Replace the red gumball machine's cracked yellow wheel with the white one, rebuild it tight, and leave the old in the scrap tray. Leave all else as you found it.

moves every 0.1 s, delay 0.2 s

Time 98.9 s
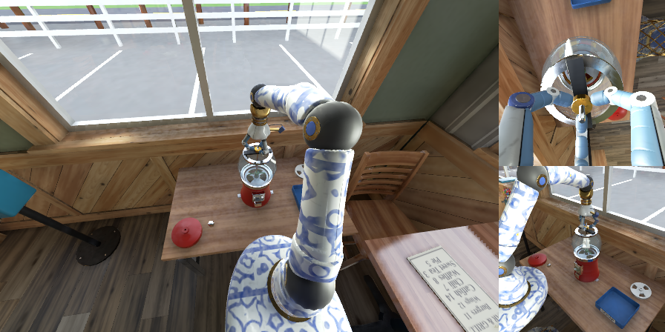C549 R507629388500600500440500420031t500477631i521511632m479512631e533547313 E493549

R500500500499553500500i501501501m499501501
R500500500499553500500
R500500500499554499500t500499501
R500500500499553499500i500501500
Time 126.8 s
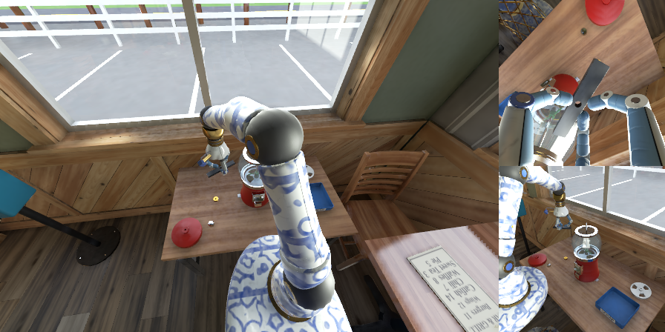C549 R465641369500600500449500586022t500477632i513510630m486511630e507546306 E493549

R492552496500497501500
R493552496m502495498
R494552496500498500500
R496552497501498500500e482524515
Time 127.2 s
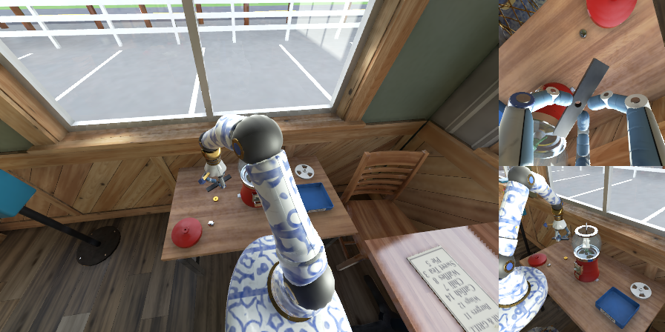C549 R460664367500600499445501583022t500477632i513510631m486511630e500553313 E493549

R497552498501498501500e483526515
R498553498
R498553499
R499552499500499500500
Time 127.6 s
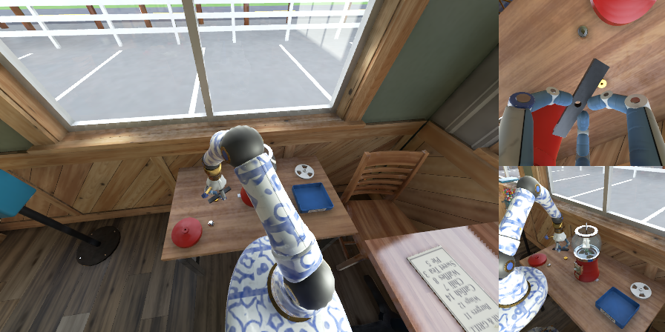C549 R458688365500600499442500582022t500477632i513510631m486511630e493564320 E493549

R500549499
R500542500t500506497i500495499
R500533500
R500522500
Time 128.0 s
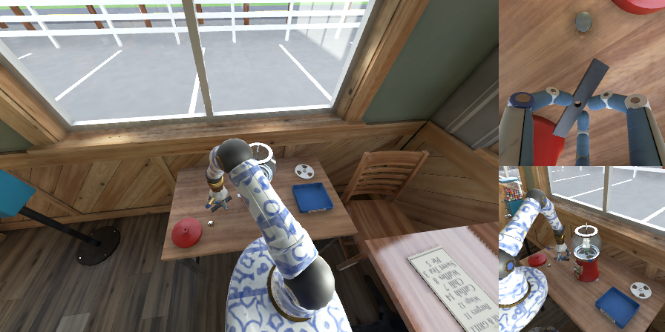C549 R458710365500600499441501581022t500477632i513510631m486511630e487579327 E493549

R500512500
hold
hold
hold
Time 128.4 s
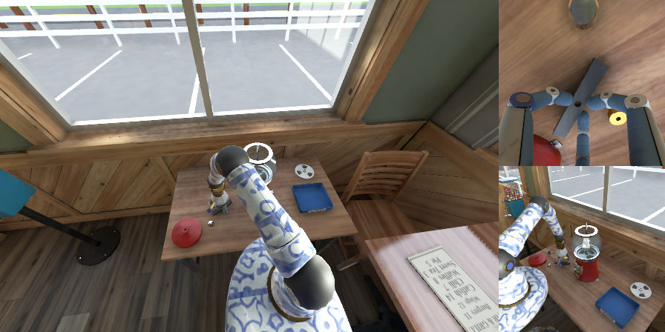C549 R458719365500600499441501581022t500477632i513510631m486511630e485588330 E493549

R500501500m501495499
R500502500501500500500
R500503500
R500504500
R500504500
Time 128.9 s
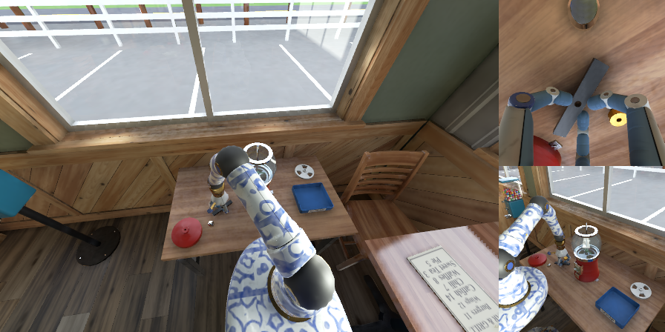C549 R458719365500600500441500581022t500476632i513510631m486511631e484588330 E493549

R500504500
R500504500
R500499500
hold
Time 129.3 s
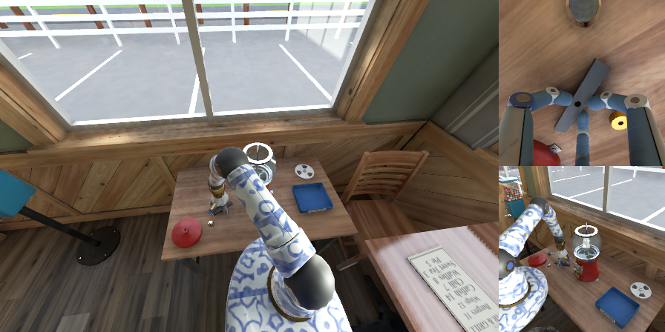C549 R458721365500600500441500581022t500476632i513510630m485510631e484590331 E493549

hold
hold
Ri501495499m501495497
hold
Rt500505497i501497499m501496498
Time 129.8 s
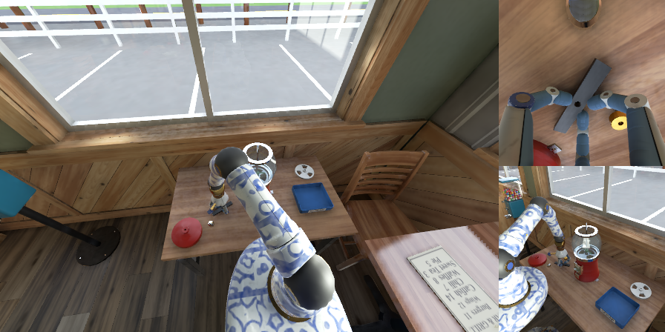C549 R458721365500600500441500581022t500476632i513510631m485510631e484589331 E493549

Rt500502499i500499500m500498500
R501499500t500499500i500501500m500500501
Rt500499500i501501500m499501500
R500499500t500498500i502501500m498501500
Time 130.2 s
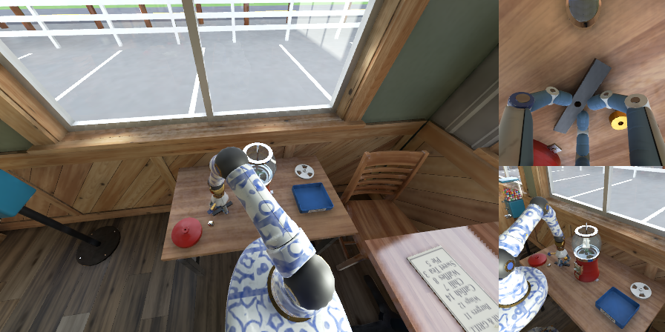C549 R458721365500600500441500581023t500476632i513510631m485510631e484589331 E493549

Rt500498500i503501500m497501500
R500498500t500495499i506503500m494503500
R500492500t500492502i512505503m489505502
R500484499t500490507i517507510m485507509
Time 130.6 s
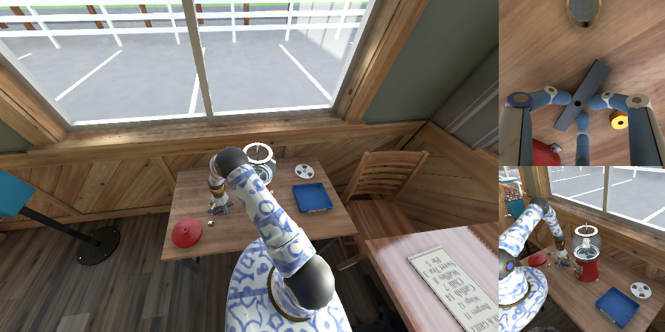C549 R458721365500600500441500581027t500474633i515511631m484511631e484589330 E493549

R500470499500498500500t500487514i515507514m483509515
R500456501500495500500t500484511i518509512m483509512
R501449501499493499500t500482507i517510507m484509507
R501446501499492499500t500483502i518510503m484509502
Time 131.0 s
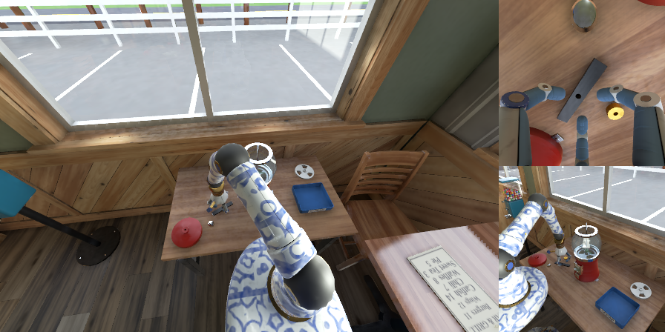C549 R458713365500600501441499580057t500463640i530518640m469519640e485583329 E493549

R502445501500491500500t500482500i517510500m484509500
R503445501500490500500t500480500i517509500m483509500
R503445502499489500500t500480500i517509500m483509500
R504446503499488499500t500484500i515508500m485509500
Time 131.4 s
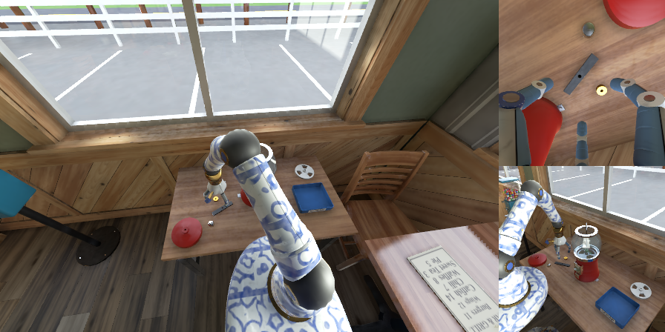C549 R458690365500600501431499573102t500441647i551530647m449530647e492567322 E493549

R506445503499488499500
R508446504499489500500t500495500
R510446505500489500500t500499500i501501500
R513447507500489500500
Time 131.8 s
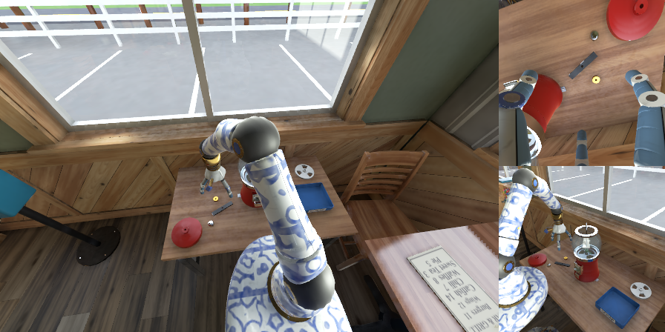C549 R460666366500600500420500560142t500419647i570540647m430541647e501555315 E493549

R518449509499490500500
R524453512499492500500
R529458515500494499500
R534461517500495499500
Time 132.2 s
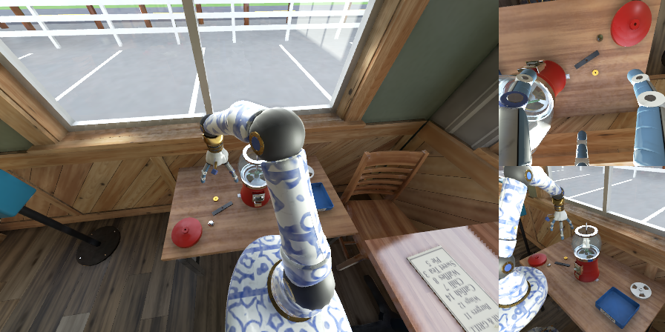C549 R466643369500600500411500546142t500418647i571541647m429541647e510547309 E493549

R537462517500496500500
R537462517500497500500
R537463518500497499500
R536464518
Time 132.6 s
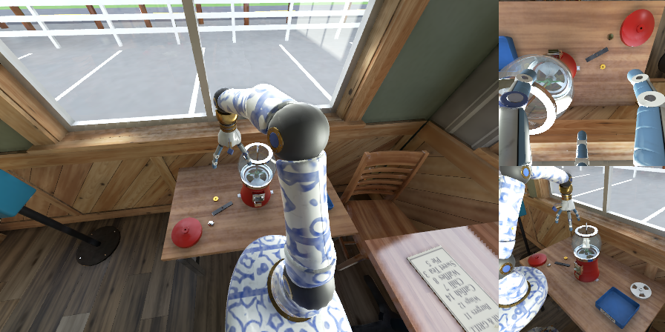C549 R481625376500600500408500539142t500418647i571541647m429541647e517543305 E493549

R535470517
R534478516
R528494513
R520510509
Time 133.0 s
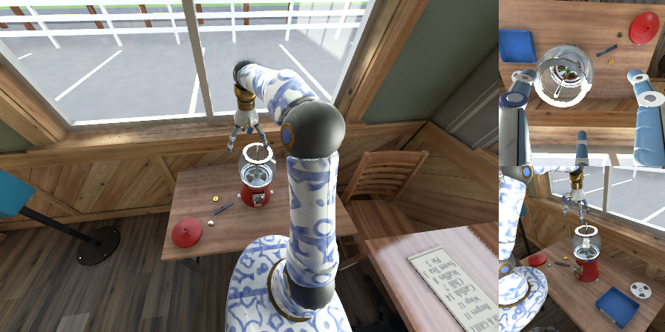C549 R495611382500600500407500536142t500418647i571541647m429541647e522543306 E493549

R512525505500498500500
R507535503500497500500
R504532502500498500500
R501523501
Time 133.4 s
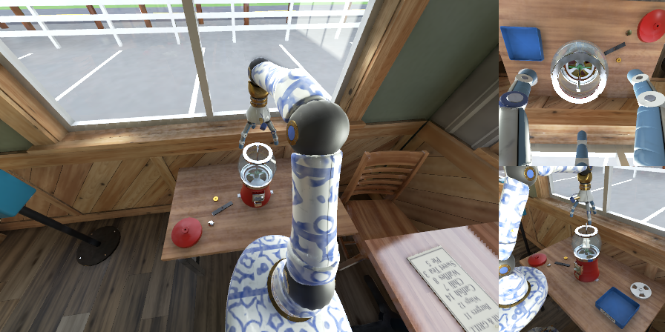C549 R506612387500600500406500535142t500418647i571541647m429541647e525544308 E493549

R500512499
hold
hold
R500499501500499500500
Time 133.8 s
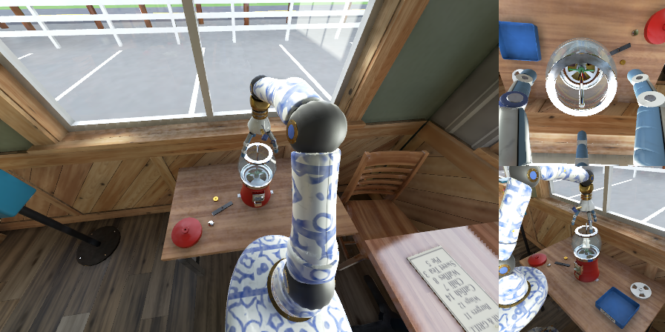C549 R507623387500600499406500533142t500418647i571541647m429541647e525545310 E493549

R500500501
R500500500
R500500499
R500505499
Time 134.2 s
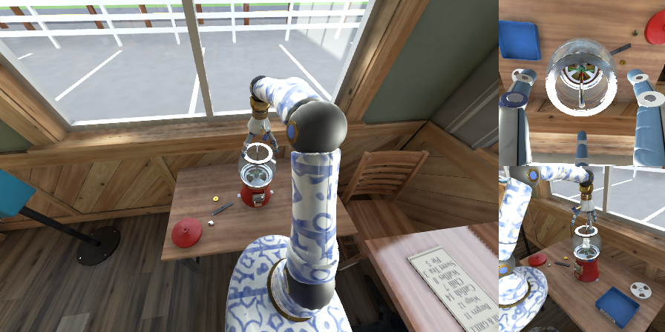C549 R507623388500600500405500533142t500418647i571541647m429541647e525545310 E493549

R501510500
R501515500501501500500
R501518500
R501516500500500500500
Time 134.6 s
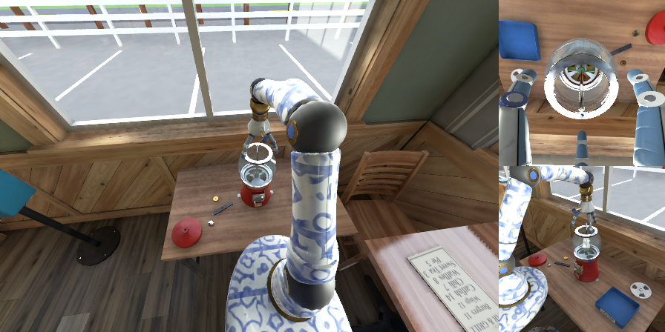C549 R507625388500600500405500532142t500418647i571541647m429541647e525545311 E493549

R501512500
hold
R500501499
hold
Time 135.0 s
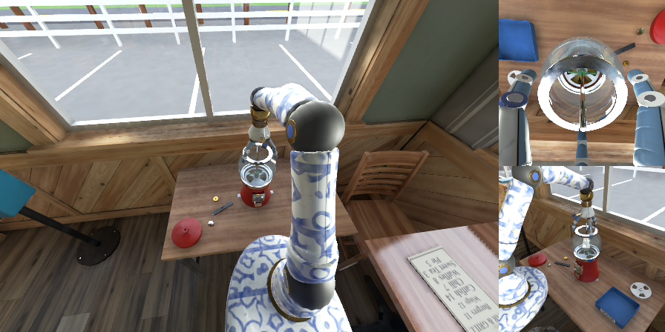C549 R507632388500600500406500533142t500418647i571541647m429541647e525546312 E493549

R500500500
Rt500502500i498499500m502499500
Rt500508500i493496500m507496500
Rt500511500i490494500m510494500
Rt500510499i490494499m509494499
Rt500508500i502501500m502499500
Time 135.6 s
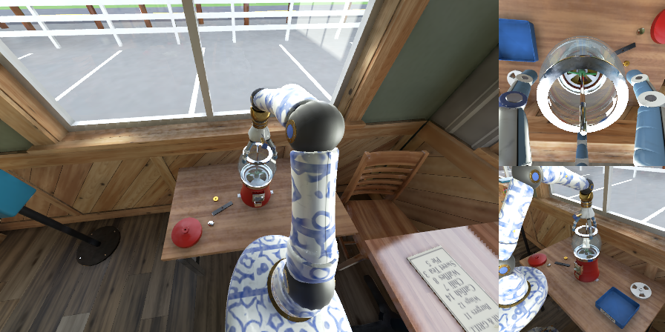C549 R507632388500600500406500533142t500421647i568540647m432540647e525546312 E493549

Rt500500501i496498502m504498502
Rt500504503i489493504m511493504
Rt500507503i482490503m518488504
Rt500509502i485492502m516490503
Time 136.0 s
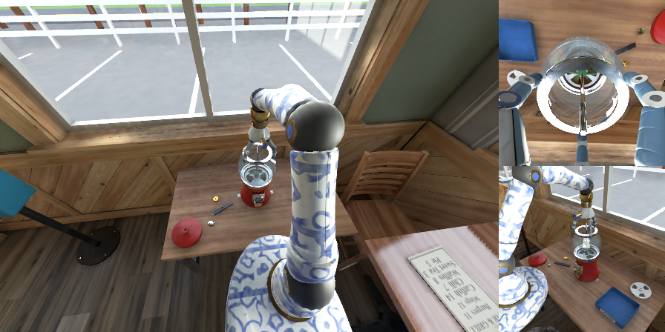C549 R507632388500600500406500533132t500428647i565538647m436538646e525546312 E493549

Rt500510502i486494502m516492503
Ri487495502
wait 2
R500492500
R500482500
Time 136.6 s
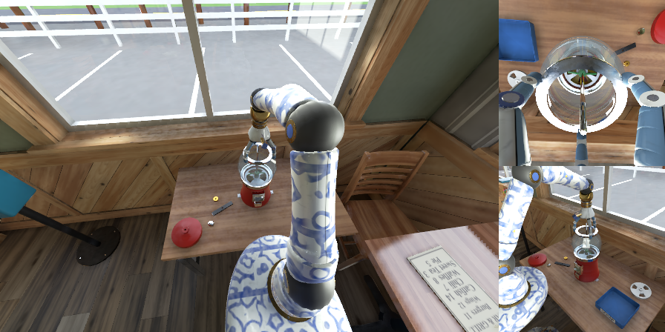C549 R507632388500600500406500533129t500427648i563535647m437536647e525546312 E493549

R500468500
R501457500m516491503
R501454498
R503458495
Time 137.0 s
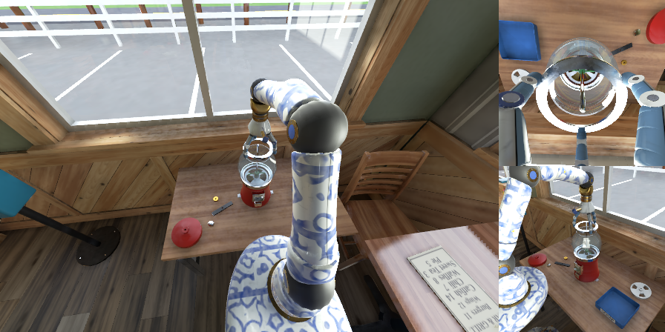C549 R507622387500600500406500533129t500427648i563535647m437536647e525545310 E493549

R507472488500501500500
R512487480500502500500
R517502469500503500500
R521513462499504500500t499510502m516490503
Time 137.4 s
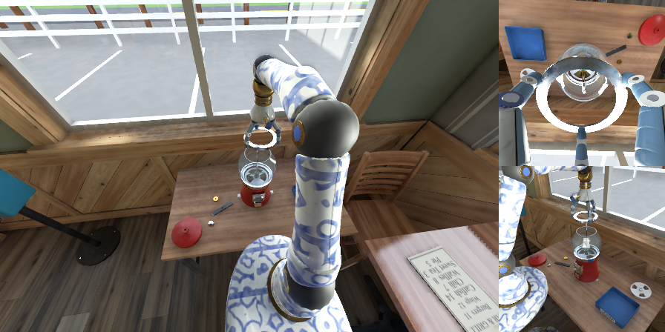C549 R510607383500600501406500534129t500427648i563535647m437536647e526542305 E493549

R524520458499505500500
R525525459500505500500
R526529462500506500500
R528532466499508499500
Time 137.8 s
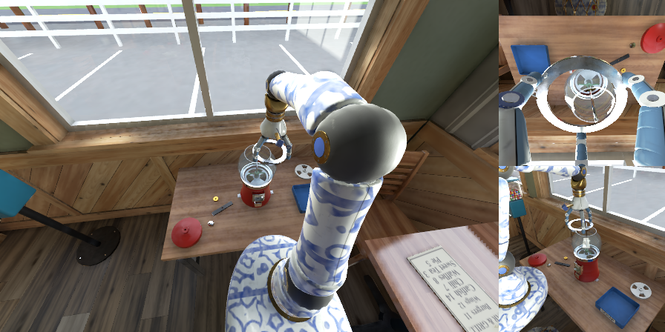C549 R519614367500600501408499540129t500427648i562536647m436535647e529536290 E493549

R531535473499509499500
R530537480499510500500
R526541487499509500500t499510502m516490503
R521545493500507500500t499510502
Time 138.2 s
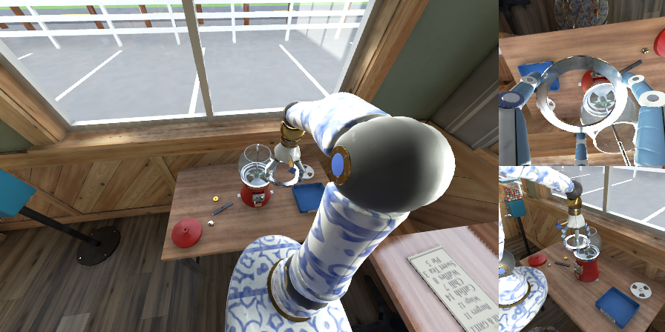C549 R532629354500600501414499551129t500427648i562536647m436535647e531533279 E493549

R515549497500505499500t499510502
R511552498500504499500t499510502
R507553498t498510502i488495502
R505554498500502500500t498510502
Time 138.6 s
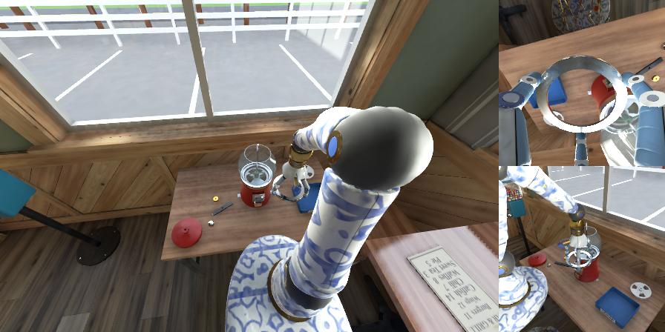C549 R540650351500600500419500559129t500427648i562536647m436535647e533535287 E493549

R504553499t498510502m517490503
R503554500501501500500t498510502
R502554500501501500500t498510502
R501555500t498510502
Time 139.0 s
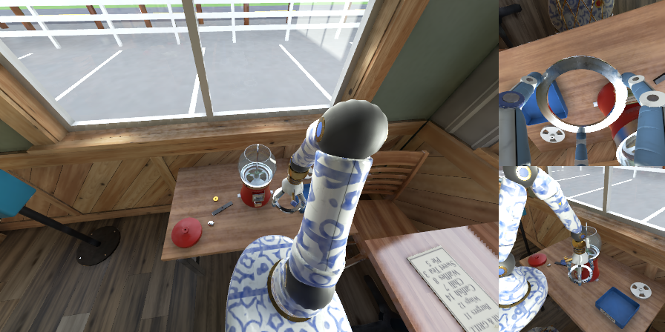C549 R542671350500600499421500561129t500427648i562536647m436535647e536542304 E493549

R501555500t498510502i489494502
R500553500t498510502
R499547500t498510502
R499540500t498510502i489495502m517489503
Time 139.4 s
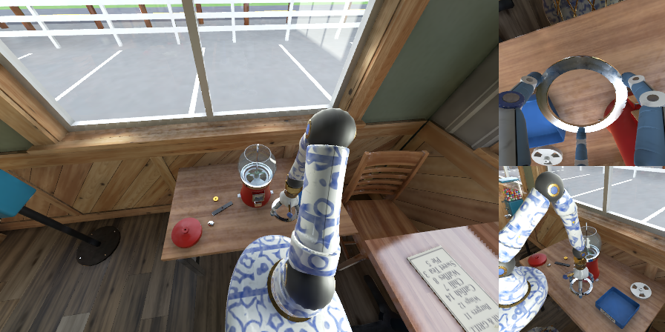C549 R543698350499600500421500562129t500427648i563535647m436535647e539556324 E493549

R500529500t498510502
R500518500t498510502
R500508500t498510502
Rt498510502
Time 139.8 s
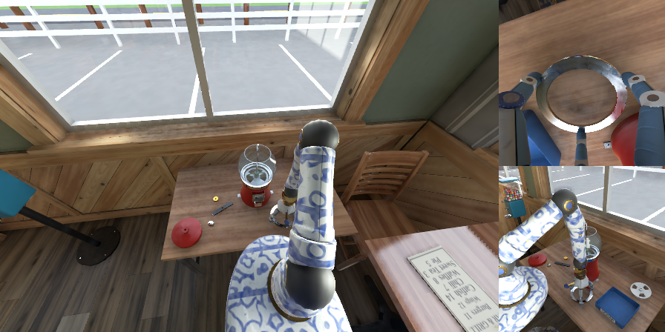C549 R543714350500600500421500562129t500427648i563535647m437535647e541571335 E493549

Rt498510502
Rt498510502
Rt498510502
R500501500t498510502i490495502
R500503500500501500500t498510502
R500504500t498510502
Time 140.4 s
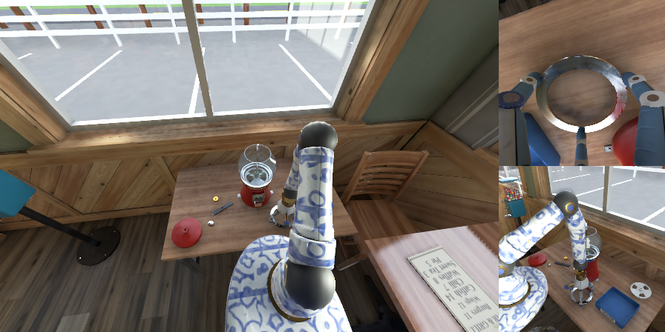C549 R543716350500600500421500562129t500427648i563535647m437535648e541573337 E493549

R500504500t498510502i489496502
R500503500t498510502
R500503500t498510502
R500504500t498510502i490496502
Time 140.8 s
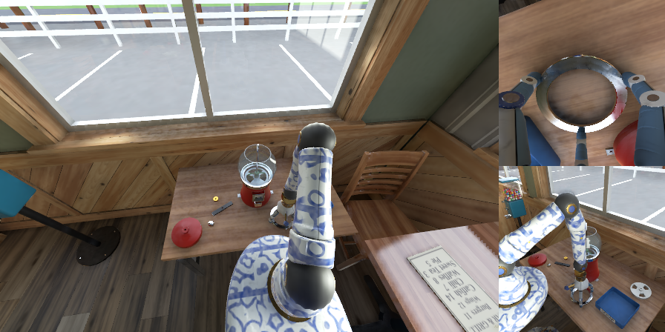C549 R543718350500600500422500562129t500427648i563535647m437535648e541574338 E493549

R500499500t498510502m516489503
R500499500t498510502
Rt498510502m517489503
Rt498510502
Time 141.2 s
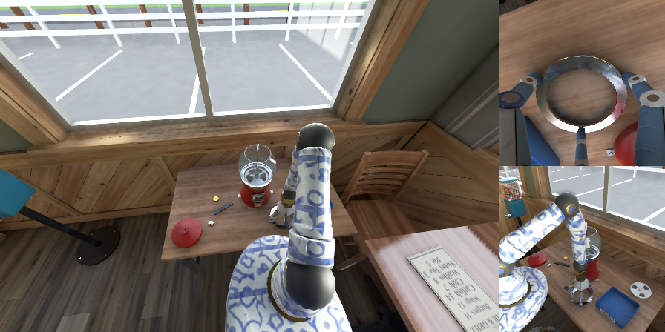C549 R543718350500600500422500562129t500427648i563535647m437535648e541575338 E493549

Rt498510502
Rt498510502
Rt498508502i492497502m513491503
Rt499503501i497499501m505497502
R500499499t500499500i501500500m499500500
Rt500499500i501501500m499501500
R500499500t500498500i501501500m499501500
Rt500498500i502501500m498501500
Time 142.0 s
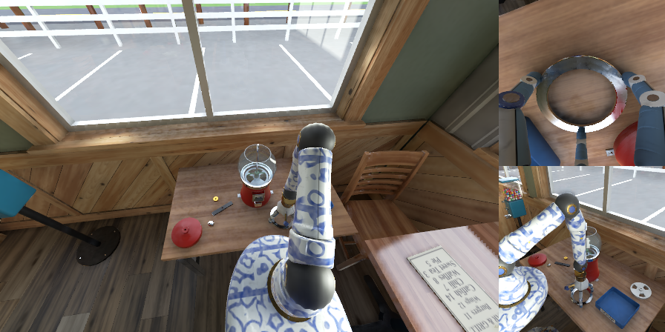C549 R543718350500600500422500562131t500426648i564536647m436536648e541575338 E493549

R500498500t500496500i503502500m497502500
R500493500i503502500
R500485500i503502500
R500471500t500499500m499501500
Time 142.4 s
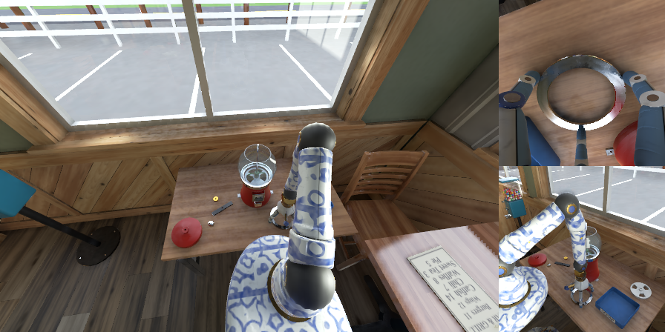C549 R543717350500600500422500562137t500423648i566537647m433537647e541574338 E493549

R500458501t500500499i501501500m499501499
R499451500500499500500t500500499
R499447501
R499446502m500501500
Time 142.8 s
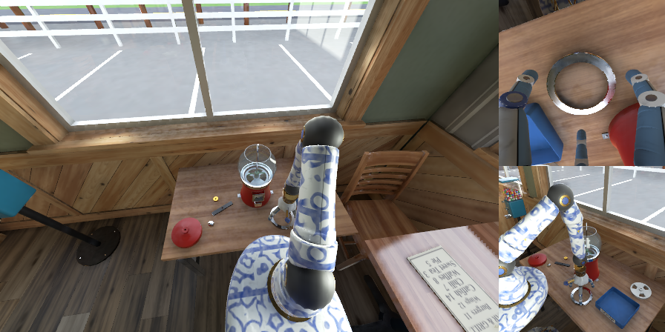C549 R543705350500600501422499562142t500420647i569539647m431539647e540564330 E493549

R499447502499499500500m500501500
R498446503
R497445504499499500500
R495446505499498500500
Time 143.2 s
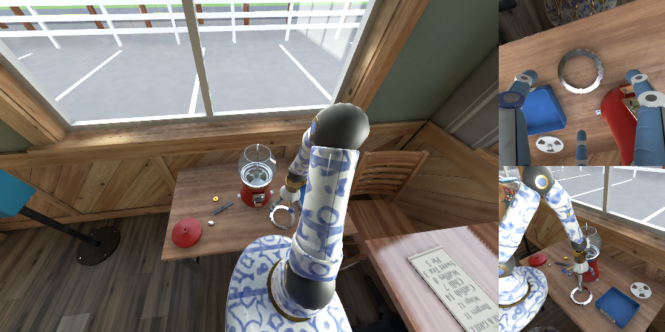C549 R542682350500600501421499561142t500420647i570540647m431540647e538547313 E493549

R494447506500498500500
R493448508500497500500
R491447510499496500500
R487450514499496500500
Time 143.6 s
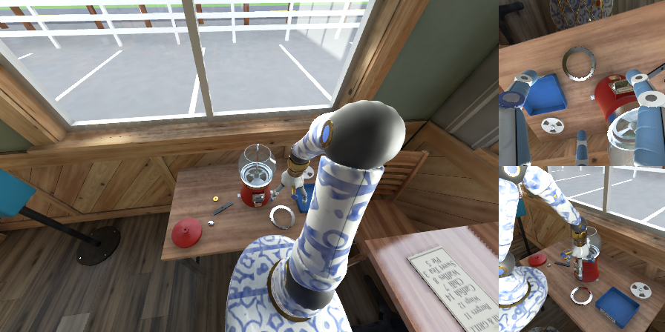C549 R540658352500600501420500560142t500420647i569540647m431540647e535538295 E493549

R483454519500495501500
R478458524500493501500
R474463528499492500500
R471465530499492500500
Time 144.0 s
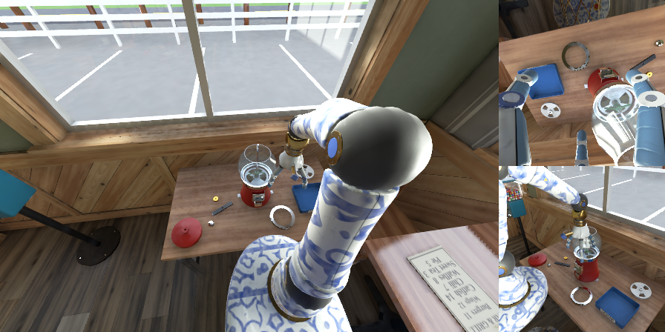C549 R536639357500600501417500555142t500420647i569540647m431540647e532535286 E493549

R471465531500492500500
R471464531500492501500
R471466530500493501500
R472473528500494500500
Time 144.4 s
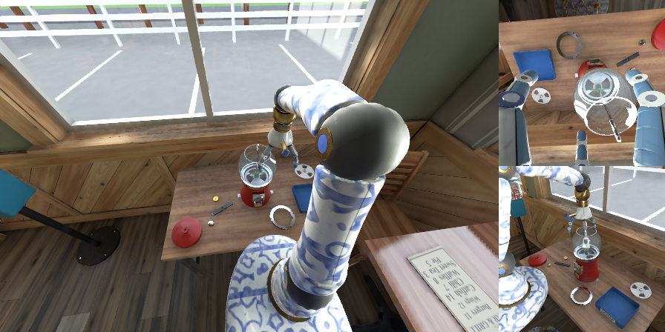C549 R524620370501600500410501544142t500420647i569540647m431540647e530536292 E493549

R474483526501495500500
R480498522501496501500
R485513516500497501500
R491527510
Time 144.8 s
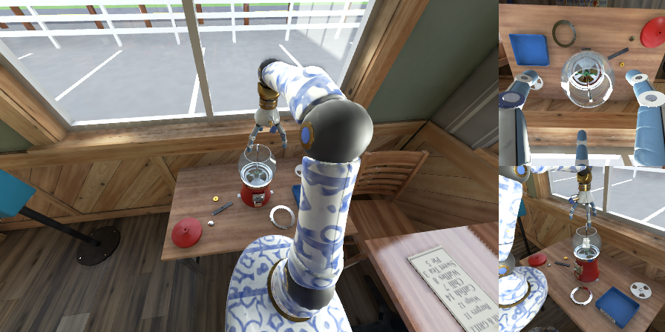C549 R512608382501600500407501536142t500420647i569540647m431540647e528541303 E493549

R494536506501499500500
R497532502
R499521500
R500511499
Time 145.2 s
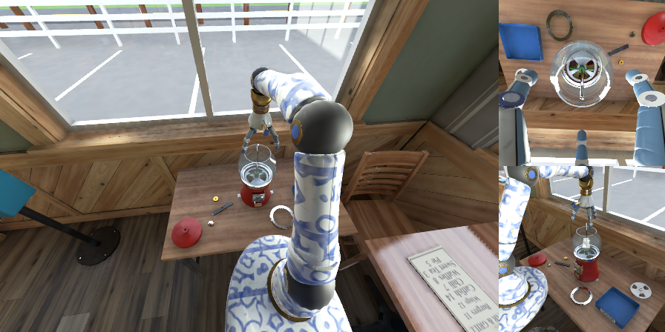C549 R507619387500600500405500533142t500420647i569540647m431540647e526544309 E493549

hold
R500500500
hold
hold
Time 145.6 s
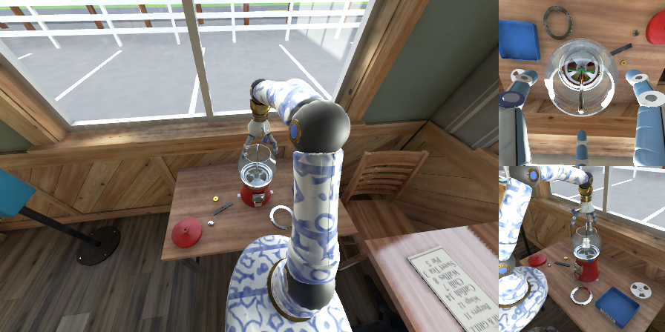C549 R507625387500600500405500533142t500420647i569540647m431540647e526545310 E493549

R501504500
R501510501
R501514501
R500517501
R500514500
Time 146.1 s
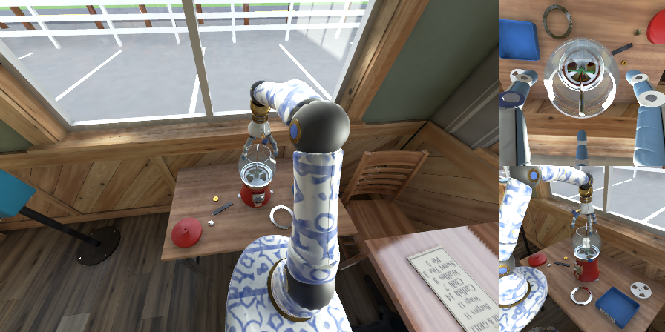C549 R507627387500600500405500533142t500420647i569540647m431540647e526545311 E493549

R501510500
R501506500
hold
hold
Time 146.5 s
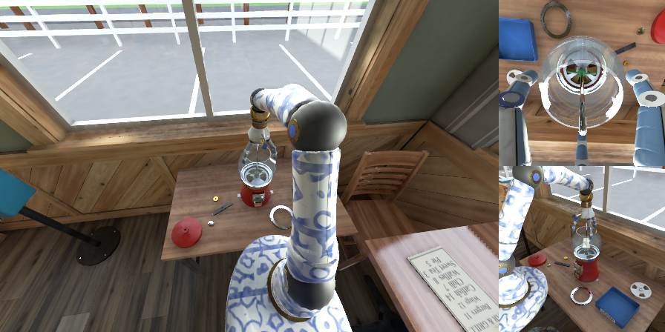C549 R507633388500600500405500532142t500420647i569540647m431540647e526546312 E493549

hold
Rt500505500i496498500m504497500
Rt500511500i491495500m509495500
Rt500512500i490495500m510494500
Rt500509500i491495500m510494500
Rt500506500i491495500m510494500
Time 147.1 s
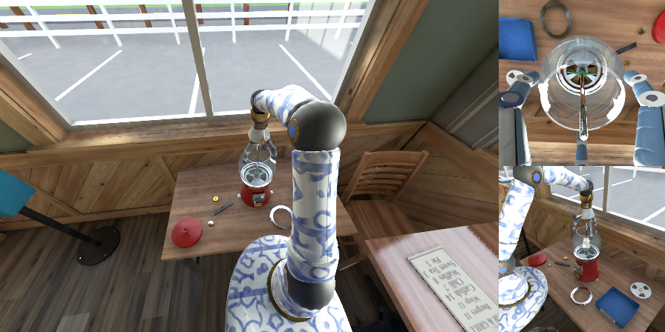C549 R507634388500600500405500532134t500425647i565537647m435537647e526546312 E493549

Rt500495500i501501500m510495500
Rt500504502i488493502m512494502
Rt500517503i472484501m525486501
Rt500529501i457477496m538479495
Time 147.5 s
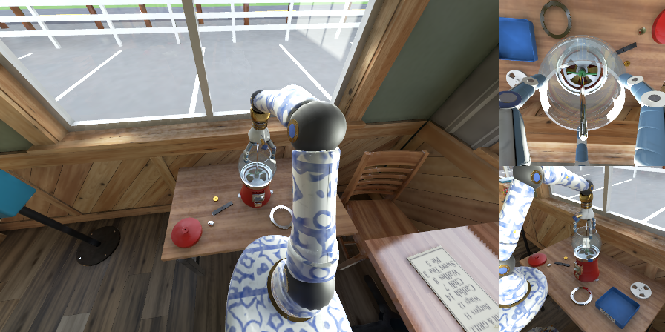C549 R507634388500600500405500532119t500432647i560534647m443532646e526546312 E493549

hold
Rm538480494
hold
hold
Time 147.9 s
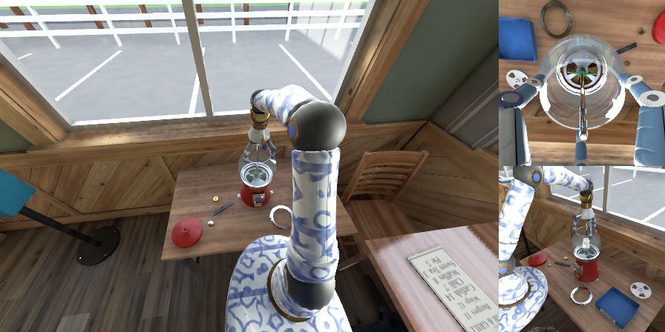C549 R507634388500600500405500532115t500433648i559533647m445530647e526546312 E493549

R500492500499501501500m539481494
R500482500
R500472500
R500463500
R500455500500499500500
